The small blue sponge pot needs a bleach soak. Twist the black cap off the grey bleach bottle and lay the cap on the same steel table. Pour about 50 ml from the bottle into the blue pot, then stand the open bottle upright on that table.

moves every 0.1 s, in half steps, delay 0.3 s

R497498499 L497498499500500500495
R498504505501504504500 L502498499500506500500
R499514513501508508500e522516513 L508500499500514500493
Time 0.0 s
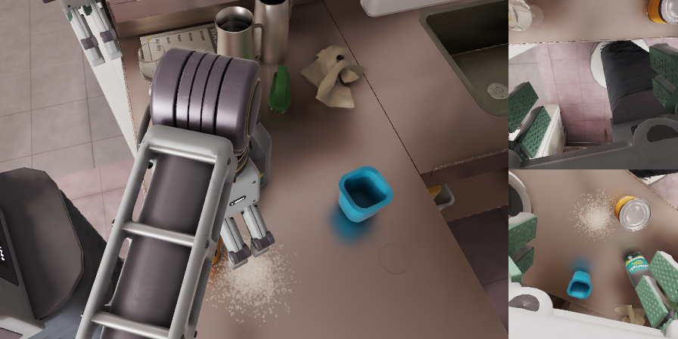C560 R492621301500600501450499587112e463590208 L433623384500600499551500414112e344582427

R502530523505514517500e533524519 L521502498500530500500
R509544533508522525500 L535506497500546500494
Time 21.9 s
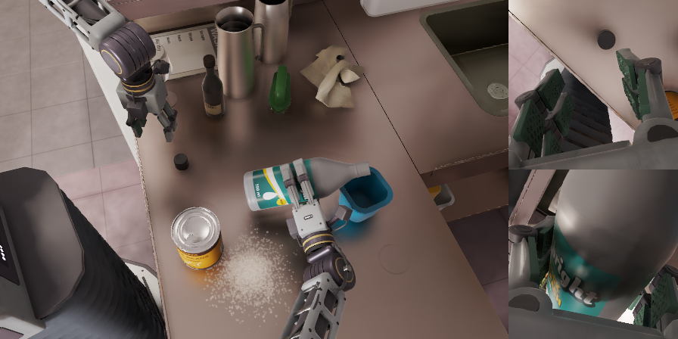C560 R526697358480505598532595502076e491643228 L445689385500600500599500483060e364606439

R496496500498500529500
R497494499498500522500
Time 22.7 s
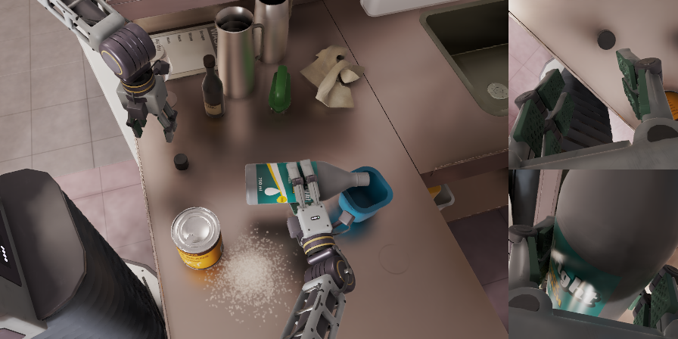C560 R526697357479500598499600500076e491644229 L445689385500600500599500483060e363604438

hold
hold
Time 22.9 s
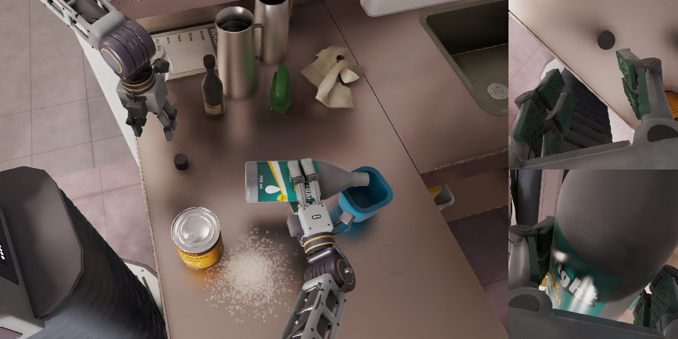C560 R527697358479499598495600500076e491645229 L445689385500600500599500483060e364606438

R496496500
hold
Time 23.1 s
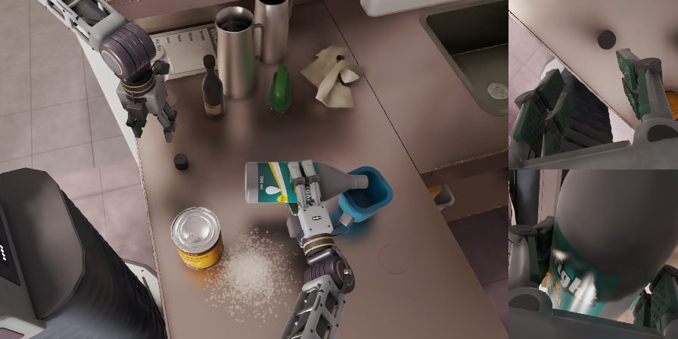C560 R527697358479498598493600500076e491646228 L445689385500600500599500483060e363605438

hold
hold
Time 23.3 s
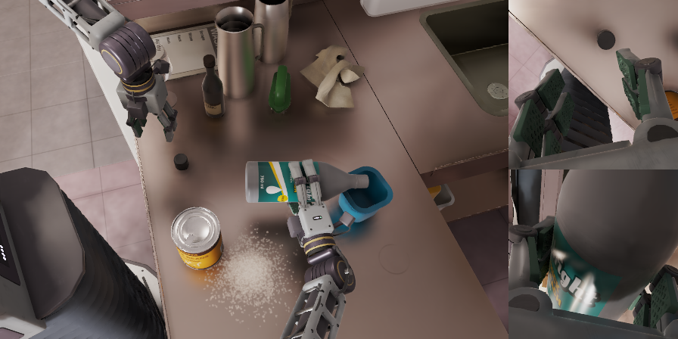C560 R527697358479498598493600500076e491646228 L445689385500600500599500483060e363605438

hold
hold
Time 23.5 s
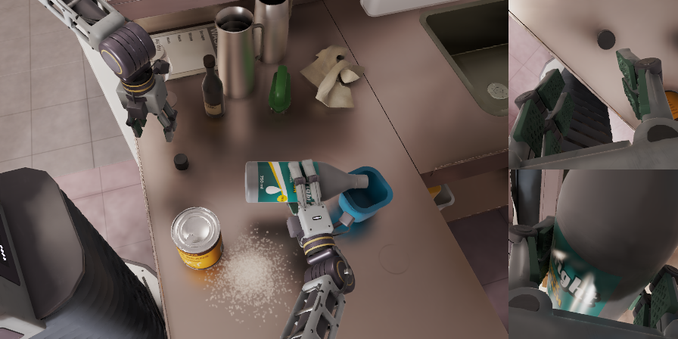C560 R526697358479498598493600500076e491646228 L445689385500600500599500483060e363605438

hold
hold
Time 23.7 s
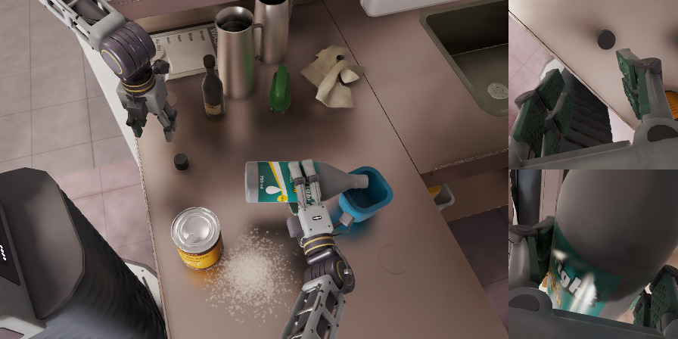C560 R526697358479498598493600500076e491646228 L445689385500600500599500483060e363605438

hold
hold
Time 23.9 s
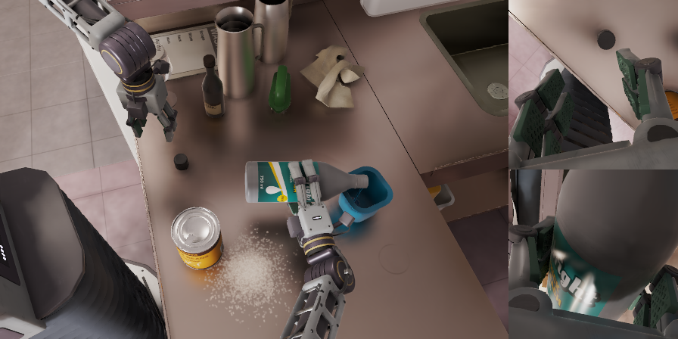C560 R526697358479498598493600500076e491646228 L445689385500600500599500483060e363605438

hold
hold
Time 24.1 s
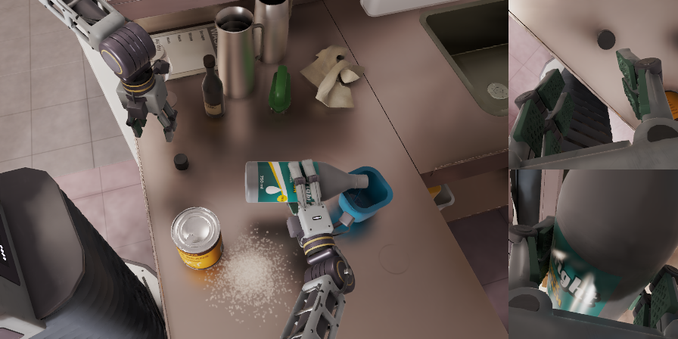C560 R526697358479498598493600500076e491646228 L445689385500600500599500483060e363605438

hold
R498494501499500503500
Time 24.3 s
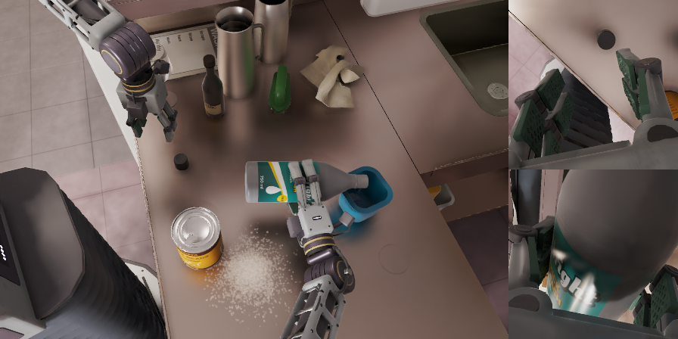C560 R526697358479498598493600500076e491646228 L445689385500600500599500483060e363605438

R498492501497500503500
R498490501497500503500
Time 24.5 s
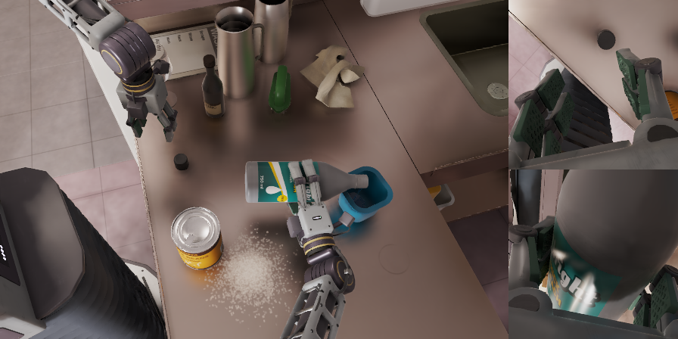C560 R526697358479498598493600500076e491646228 L445689385500600500599500483060e363605438

R497490499499500503500
R497492499501500502500
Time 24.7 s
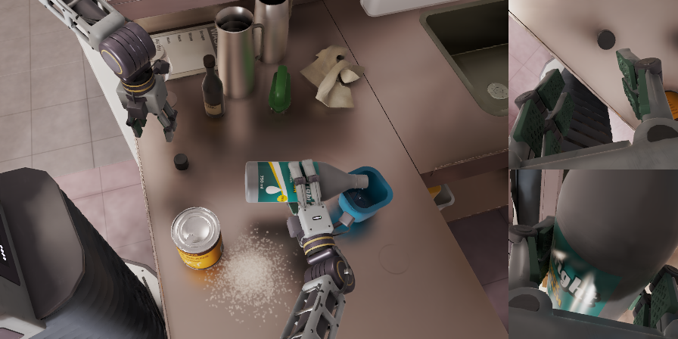C560 R527697358479498598492600500076e491645229 L445689385500600500599500483060e363605438

hold
hold
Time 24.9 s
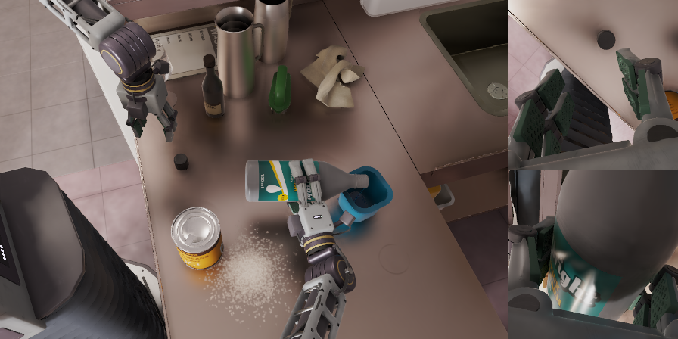C560 R527696358479499598491600499076e491645228 L445689385500600500599500483060e363605438

hold
hold
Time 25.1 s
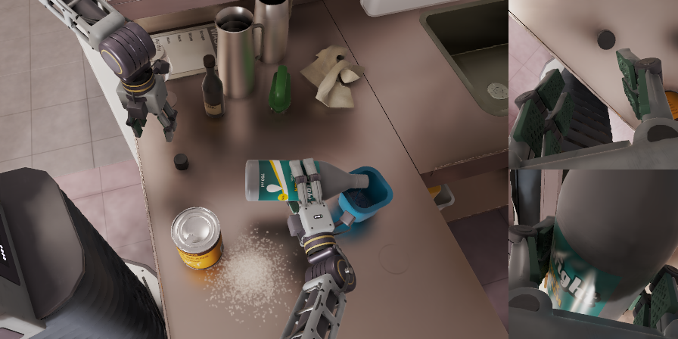C560 R527696358479499598490600499076e491645228 L445689385500600500599500483060e363605438

hold
hold
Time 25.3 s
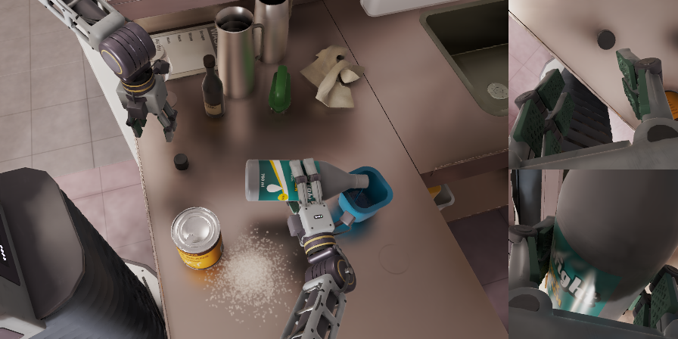C560 R527696358479498598490600499076e491645228 L445689385500600500599500483060e363605438

hold
hold
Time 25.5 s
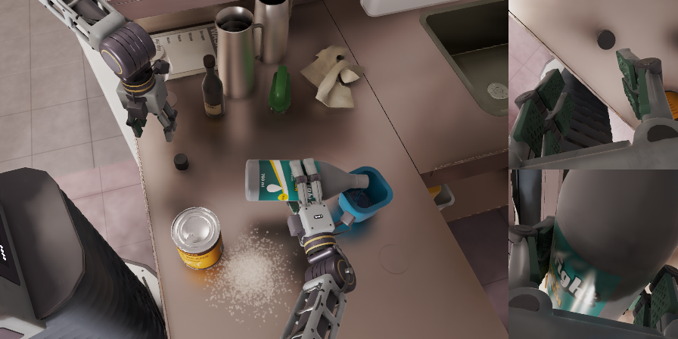C560 R527696358479498598490600499076e491645228 L445689385500600500599500483060e363605438

R497500499500500494500
R496504500500500485500
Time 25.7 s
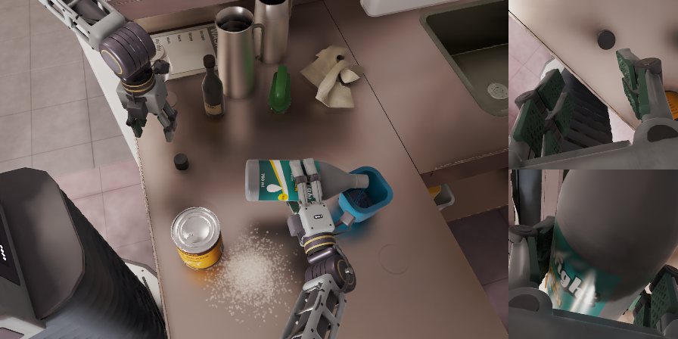C560 R527696358479499598490600499076e491645228 L445689385500600500599500483060e363605438

R496502500501500474500
R497498499502500467500e503498507
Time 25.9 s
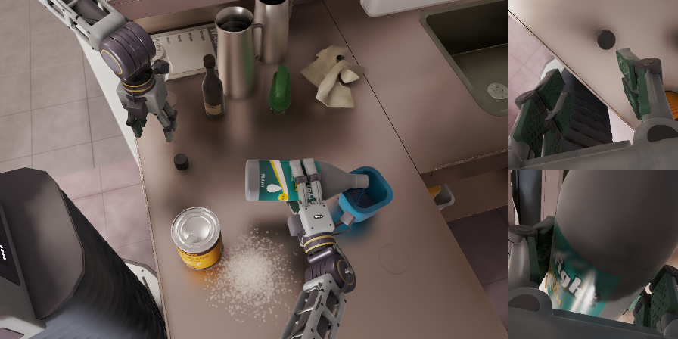C560 R527696358479499598491600499076e491645228 L445689385500600500599500483060e363605438

R497494499503500464500
R496496500503500463500
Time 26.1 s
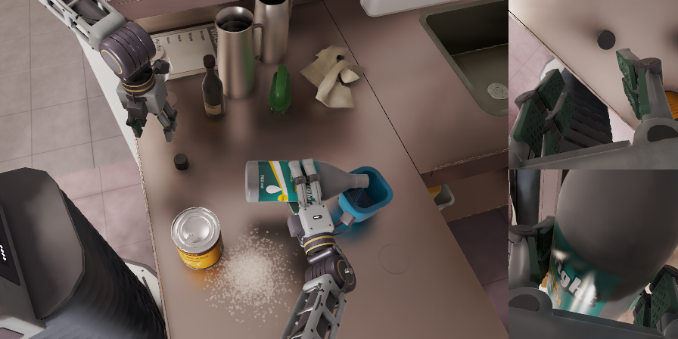C560 R526697358479500598498600500076e491645228 L445689385500600500599500483060e363605438

R497494499500500461500
R497496499500500461500
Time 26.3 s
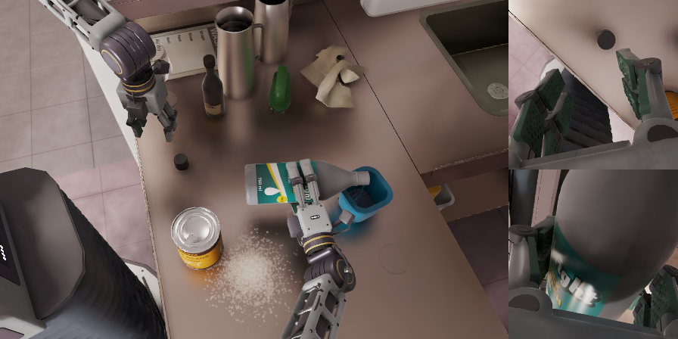C560 R527697358479502598511599500076e491645228 L445689385500600500599500483060e363606438

R498494501503500463500
R496494500503500463500
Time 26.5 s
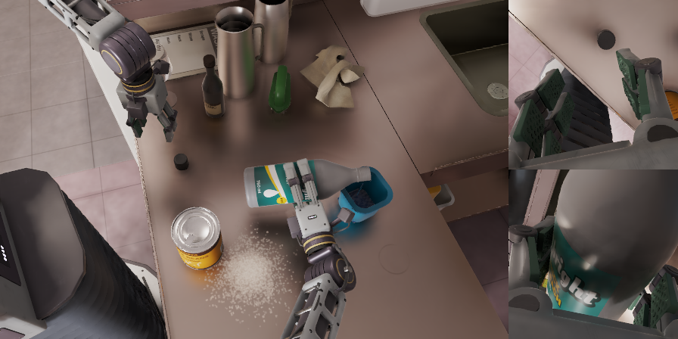C560 R527697358480504598525597501076e491645227 L445689385500600500599500483060e363606438

R494492500503500463500e499496498
R491490499501500463500
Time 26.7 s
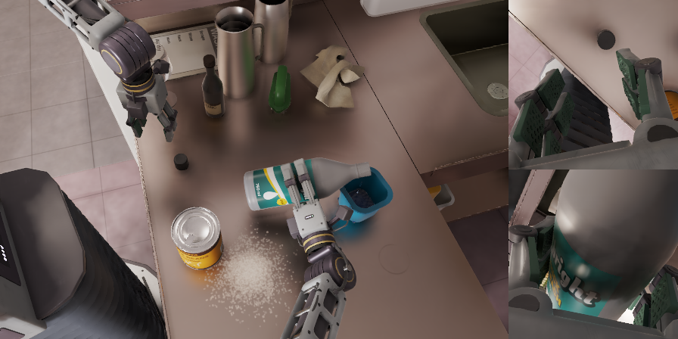C560 R527697358480507598538592501076e490645226 L445689385500600500599500483060e363606438

R487488499501500465500
R484492498501498463500
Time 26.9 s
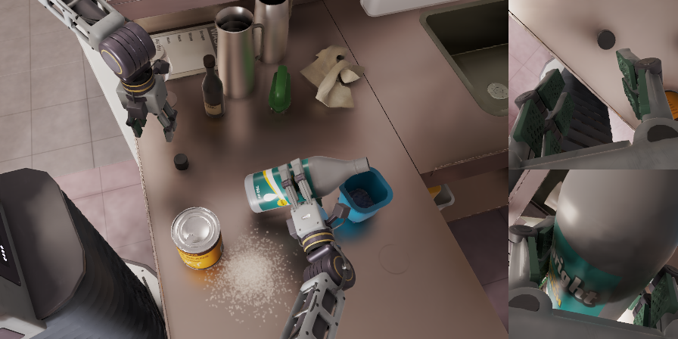C560 R527697358482509598551586502076e490645224 L445689385500600500599500483060e363606438

R485490500503498463500
R485490500503500463500
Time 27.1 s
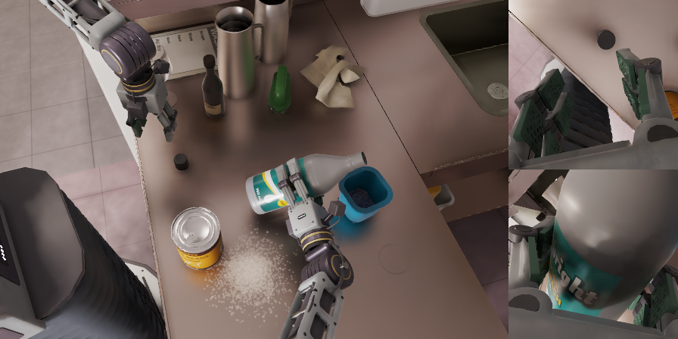C560 R526696358483511598563578502076e489644223 L445689385500600500599500483060e364605438

R483490500503500463500
R484490498503500463500
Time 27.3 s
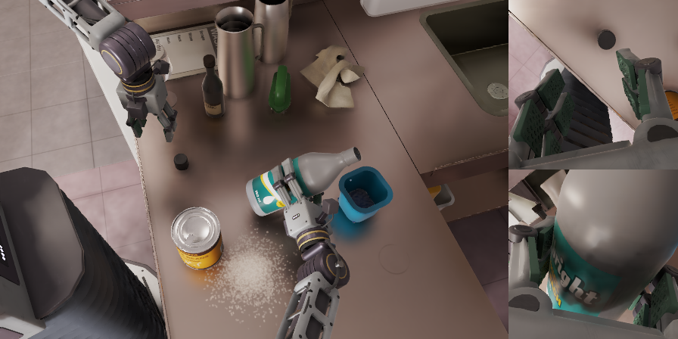C560 R524696357484513598573568502076e489644221 L445689385500600500599500483060e364605438

R484492498503498463500
R487496499503500463500e498504494
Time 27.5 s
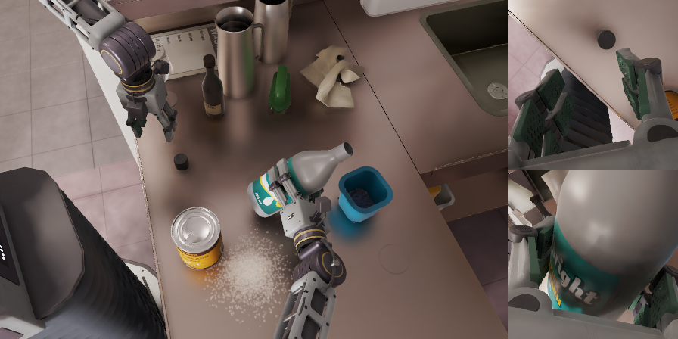C560 R523695358487514598582557503076e488645219 L445689385500600500599500483060e364605438

R489500500501500463500e499506498
R489506500501500463500e496518495
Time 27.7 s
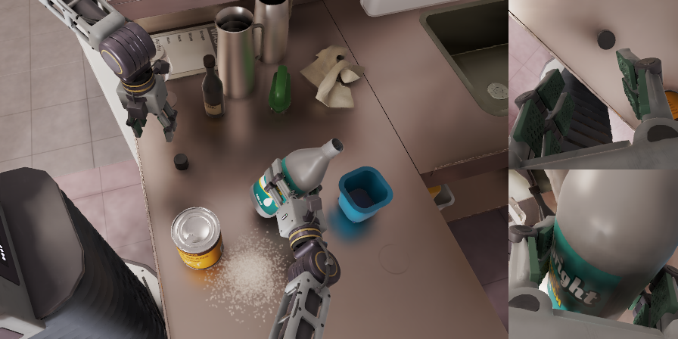C560 R522695357489516598589545503076e487646217 L445689385500600500599500483060e364605438

R493512498503500463500e497524497
R496516500504500466500
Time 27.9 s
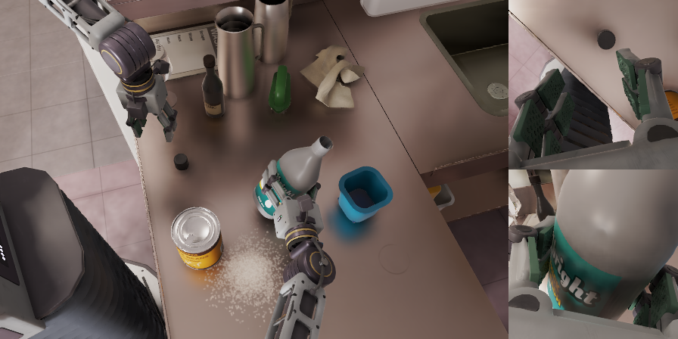C560 R521695357491516598595532503076e487646216 L445689385500600500599500483060e363606438

R497526499501500476500
R498514501500500483500
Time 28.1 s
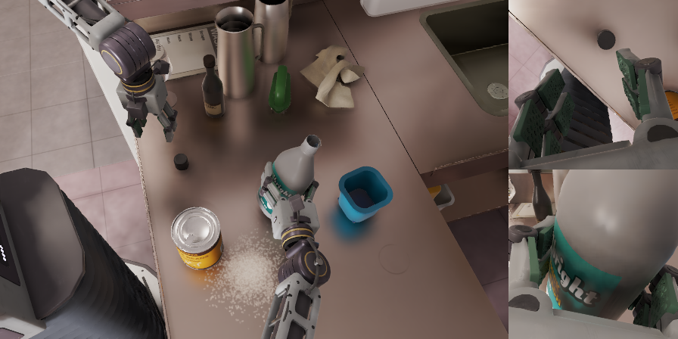C560 R520696357493517598598518503076e486649215 L445688385500600500599500483060e364604438

R497516499498500490500
R496516500
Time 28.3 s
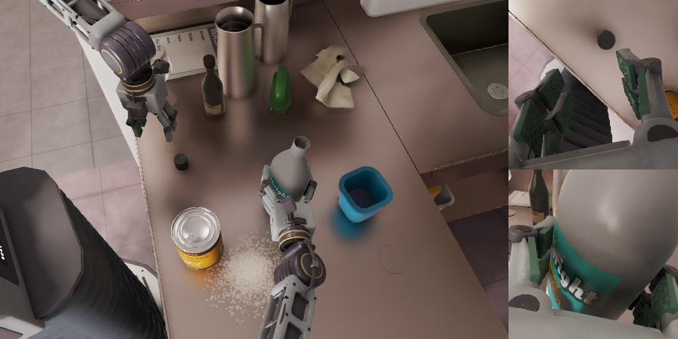C560 R520699357495517598600506504076e486652214 L445689385500600500599500483060e364605438

R496508500
hold
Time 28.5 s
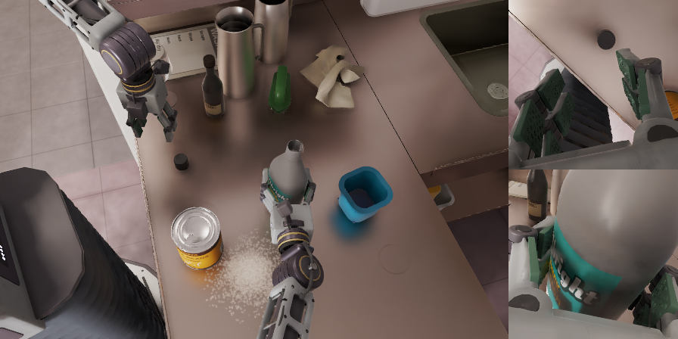C560 R520701357496518598600501503076e485653214 L445689385500600500599500483060e364605438

R497498499
hold
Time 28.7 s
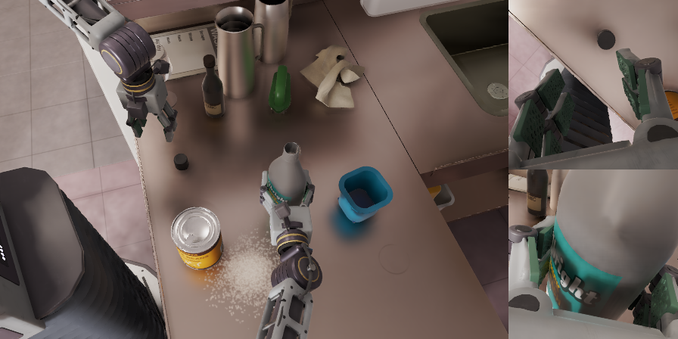C560 R520703357497518598600500504076e485654215 L445689385500600500599500483060e364605438

hold
hold
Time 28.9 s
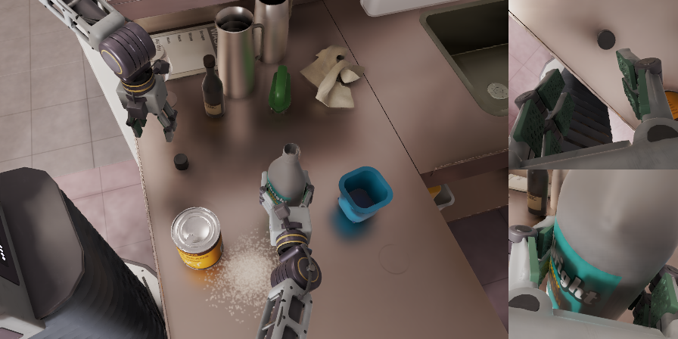C560 R520703357497518598600500503076e485654215 L445689385500600500599500483060e364605438

hold
hold
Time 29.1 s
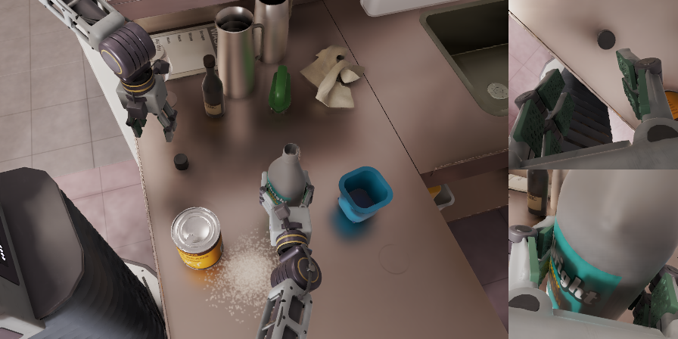C560 R520703357497518598600500503076e485654215 L445689385500600500599500483060e364605438

hold
hold
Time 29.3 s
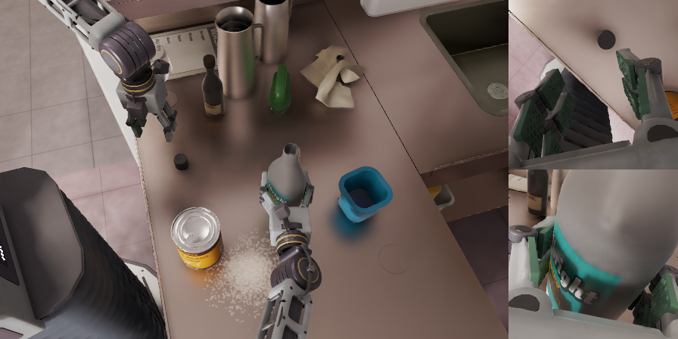C560 R520703357497518598600500503076e485654215 L445689385500600500599500483060e364605438

hold
hold
